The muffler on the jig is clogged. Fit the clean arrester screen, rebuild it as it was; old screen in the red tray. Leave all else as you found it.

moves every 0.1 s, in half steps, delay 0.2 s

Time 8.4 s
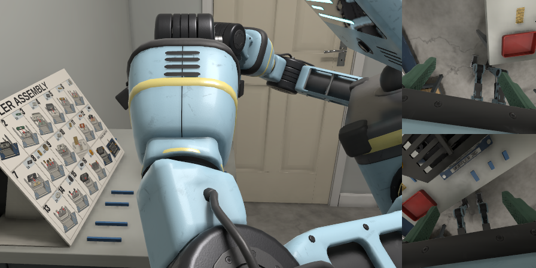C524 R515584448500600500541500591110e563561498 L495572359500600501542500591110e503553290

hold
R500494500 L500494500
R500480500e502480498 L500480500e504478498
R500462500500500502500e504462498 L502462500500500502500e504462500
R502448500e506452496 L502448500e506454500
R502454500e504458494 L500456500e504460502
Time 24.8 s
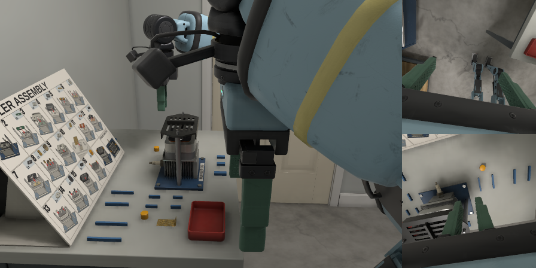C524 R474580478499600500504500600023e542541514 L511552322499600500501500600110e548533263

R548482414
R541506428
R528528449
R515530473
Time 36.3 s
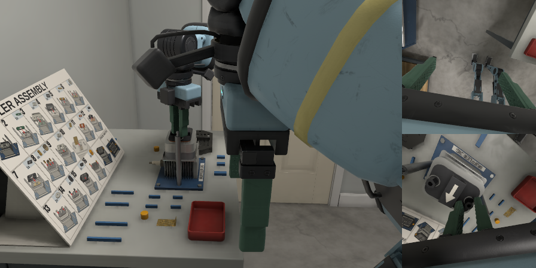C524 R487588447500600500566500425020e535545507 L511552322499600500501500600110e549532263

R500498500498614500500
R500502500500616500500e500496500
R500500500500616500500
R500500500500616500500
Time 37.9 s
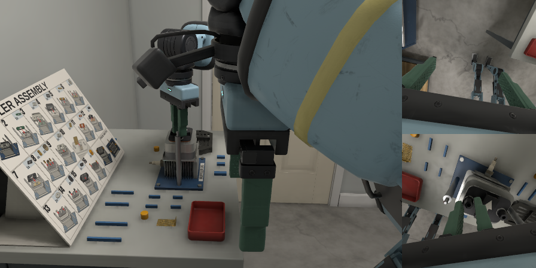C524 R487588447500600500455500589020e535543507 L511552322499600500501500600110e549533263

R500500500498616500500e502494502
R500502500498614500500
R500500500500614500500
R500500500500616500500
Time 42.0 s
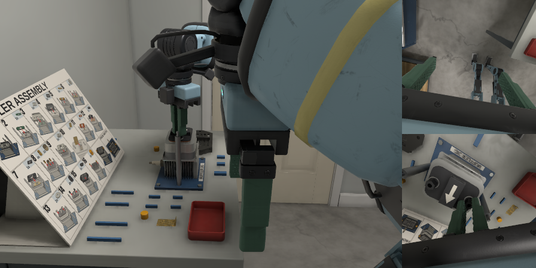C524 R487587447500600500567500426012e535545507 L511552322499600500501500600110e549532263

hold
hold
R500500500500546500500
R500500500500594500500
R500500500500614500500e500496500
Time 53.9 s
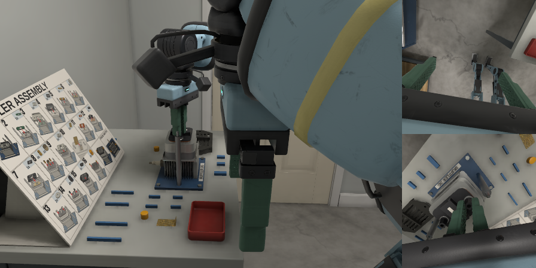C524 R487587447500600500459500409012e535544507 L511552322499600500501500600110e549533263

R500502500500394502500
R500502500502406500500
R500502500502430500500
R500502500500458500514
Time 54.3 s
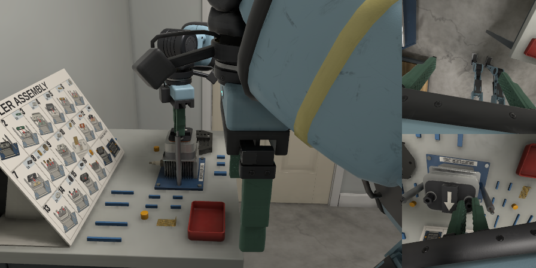C524 R487587447500600500539500408012e535545507 L511552322499600500501500600110e549533263

R500502500500480500508
hold
hold
hold
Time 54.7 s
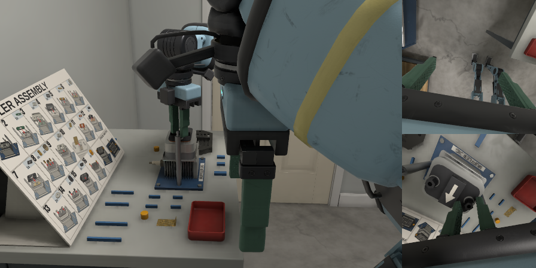C524 R487588447500600500569500428025e535546507 L511552322499600500501500600110e549533263

hold
R500500500500548500500e502492502
R500500500500594500500
R500498500498614500500
R500500500498614500500e500496500
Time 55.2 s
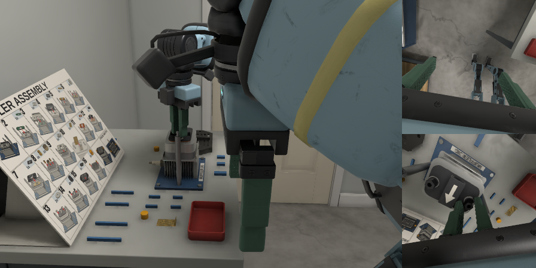C524 R487588447500600500559500419020e535545507 L510552322499600500501500600110e549532263

R500500502500614500500
R500500500500616500500
R500500500498616500500e500496500
R500500500498616500500
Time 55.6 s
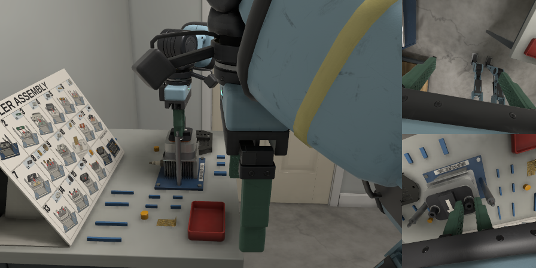C524 R487587447500600500479500402020e535545507 L511552322499600500501500600110e549533263

R500500500500616500500
R500500500500616498500e500498500
R500500500498614498500
R500500500498614500500
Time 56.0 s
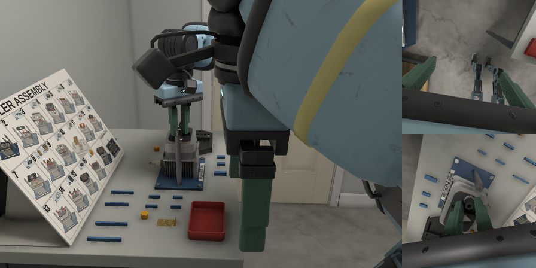C524 R487588447500600500412500452020e535544507 L511552322499600500501500600110e549533263

R500500500500616500500e502492502
R500500500500616500500
R500498500500616500500
R500500500498614498500
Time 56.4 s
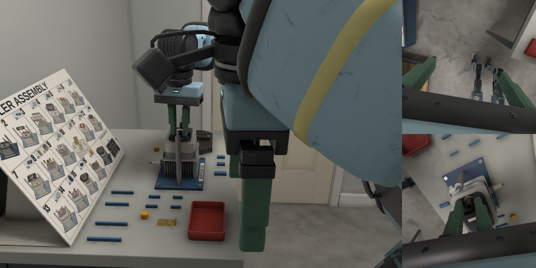C524 R487588447500600500406500534020e535544507 L511552322499600500501500600110e548533263

R500500500498614498500e502494502
R500502500498616500500
R500500500500616500500
R500500500500616500500e502496502
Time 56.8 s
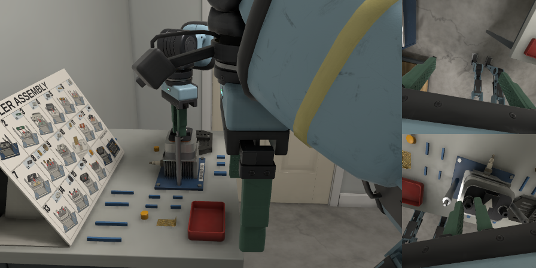C524 R487588447500600500464500593020e535543507 L510552322499600500501500600110e548533263

R500500500498614500500
R500500500498616500500
R500500500500616498500e502494502
R500500500500614500500
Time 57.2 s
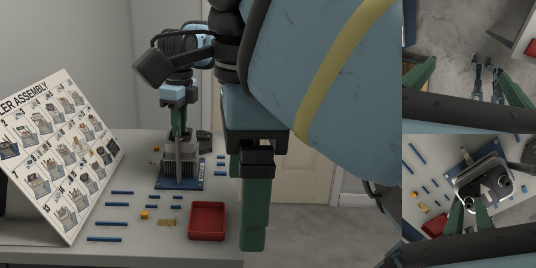C524 R487587447500600500547500588020e535542507 L510552322499600500501500600110e548533263

R500500500500612500480
R500500500498578500500
R500500500500532500500
R500500500500506500500
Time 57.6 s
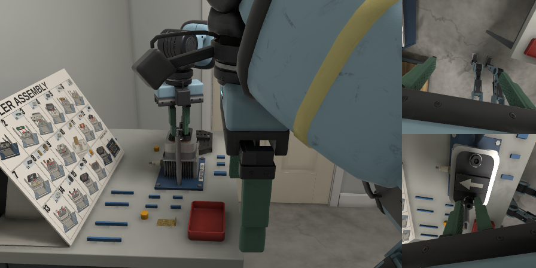C524 R487588447500600500597500523017e535542507 L511552322499600500501500600110e548533263

hold
hold
R500500500500452500500e502496502
R500500500500406500500
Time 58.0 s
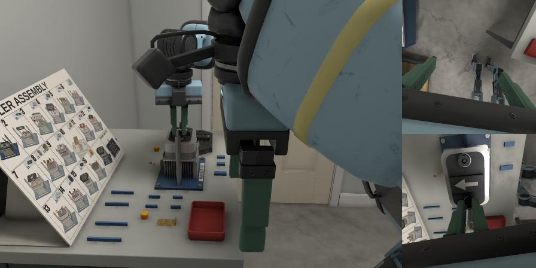C524 R487588447500600500600500509012e535542507 L511552322499600500501500600110e548533263

R500500500500390500500
R500500500500388500500
R500500500502388500500e500500500
R500500500502388502500
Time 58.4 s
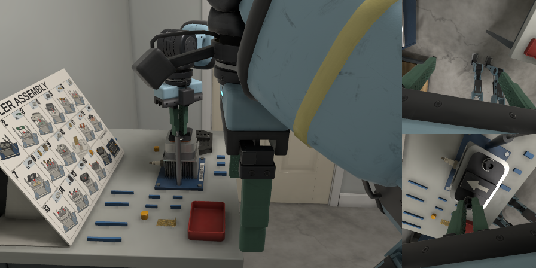C524 R487588447500600500574500567012e535542507 L510552322499600500501500600110e548533263

R500500500500386502500
R500500500500386500500e500500500
R500500500502388500500
R500500500502388500500
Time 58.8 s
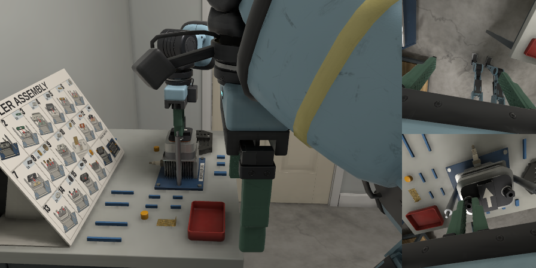C524 R487588447500600500500500600012e535543507 L510552322499600500501500600110e548533263

R500500500502388500500
R500500500500386500500e500500500
R500500502502386500500
R500500502502388502500
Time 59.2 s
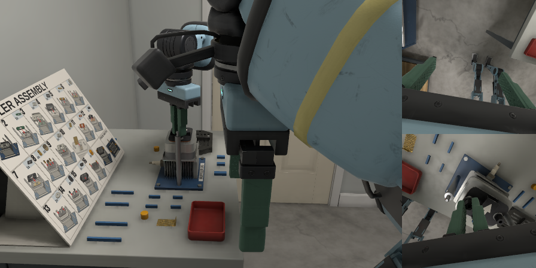C524 R487587447500600500426500567012e535544507 L511552322499600500501500600110e549533263

R500500502500388502500
R500500502500388502500e500498500
R500500500502388502500
R500500502502388502500
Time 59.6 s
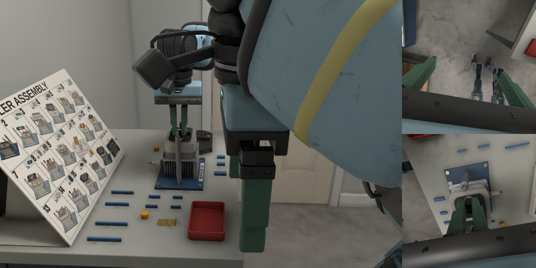C524 R487587447500600500401500490012e535544507 L510552322499600500501500600110e549533263

R500500502502386500500
R500500502502388500500e500498500
R500500500500388502500
R500500500500386502500
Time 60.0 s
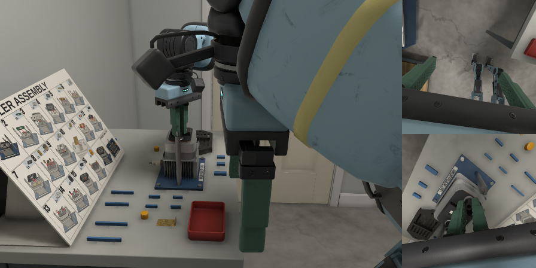C524 R487587447500600500441500419012e535545507 L510552322499600500501500600110e549533263

R500500500500386500500e500500500
R500500500502396500500
R500498500500434502500
R500494500
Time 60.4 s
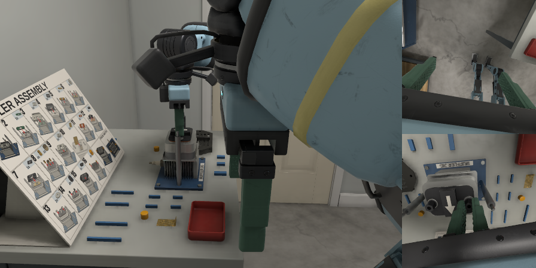C524 R487587447500600500520500402012e535545507 L510552322499600500501500600110e548533263

R500494500500496500500
R500498500
hold
hold
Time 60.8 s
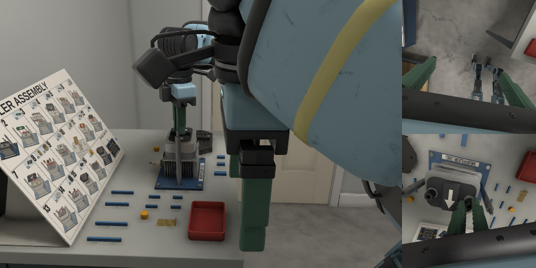C524 R487586447500600500539500408012e535545507 L511552322499600500501500600110e548533263

R500490500
R500480500500506500500
R506478500500528500500
R514484497500554500500
R526492497500580500500e511490512
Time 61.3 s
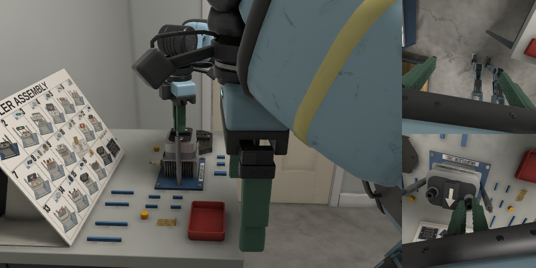C524 R487585447500600500537500407012e535544507 L510552322499600500501500600110e548533263

R538502496498596500500e513492513
R544512496498602500500e517500519
R550518496498604498500e517506519
R550524494500604498500e517506519
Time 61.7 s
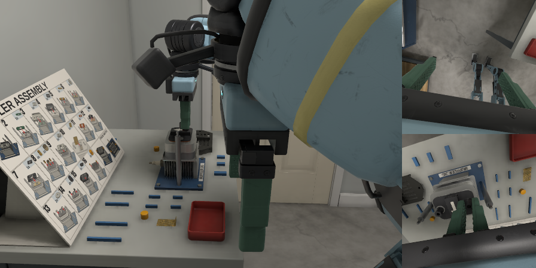C524 R493583446499600500484500401012e537542509 L510552322499600500501500600110e549532263

R546528494500604498500e515504515
R544532496498604498500
R542536496498604498500
R538540496500604498500
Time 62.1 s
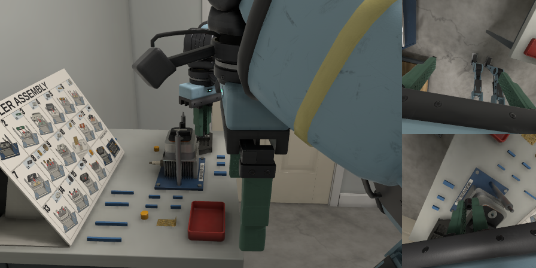C524 R503588445500600500420500440012e540543513 L511552322499600500501500600110e549532263

R532542497500604500500
R528546497500604500500e508514508
R522550497500604500500e508514510
R514552497498604500500e506520506
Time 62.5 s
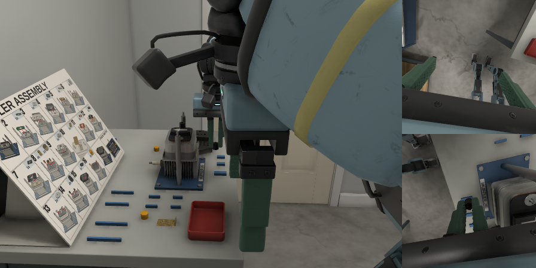C524 R511596445500600500401500513012e543547515 L511552322499600500501500600110e549532263

R510554500498604500500e504526502
R504554500500604500500e502528502
R500550500500600500500e502526502
R500544500498588500500e502522498
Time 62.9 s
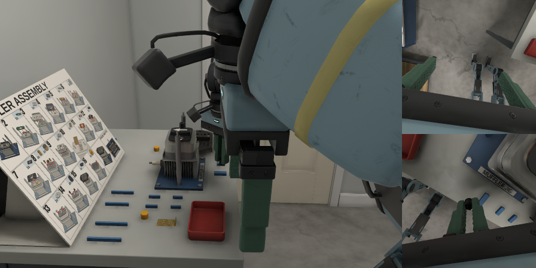C524 R515607444500600500438500578012e544551516 L511552322499600500501500600110e549533263

R500536500498570500500
R500526500500542500500
R500518500
R500510500
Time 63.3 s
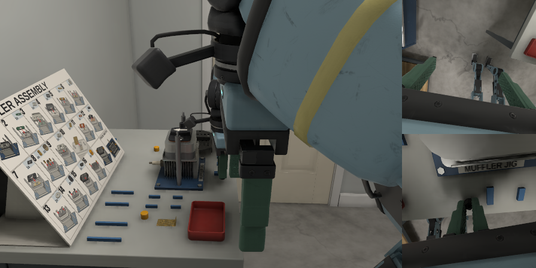C524 R515617444500600500497500600012e544556516 L511552322499600500501500600110e549532263

hold
R500502500500500500500
hold
R500502500500500500515
R500502500500500500512
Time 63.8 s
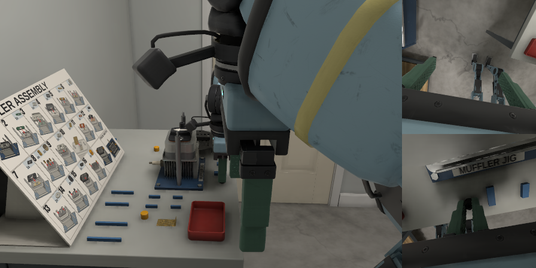C524 R515619444500600500504500600012e544558516 L511552322499600500501500600110e549533263

hold
hold
hold
hold
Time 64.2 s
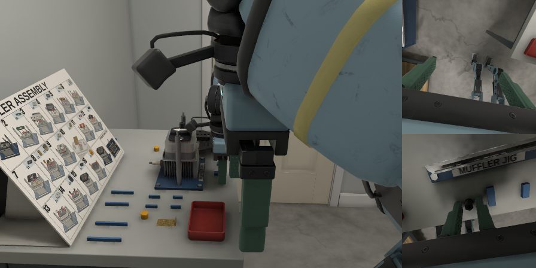C524 R515619444500600500505500600024e544558516 L511552322499600500501500600110e549533263

R500490500
R500478500500502500500
R500456500500514500500
R500436502500528500497
R492418504500540500500
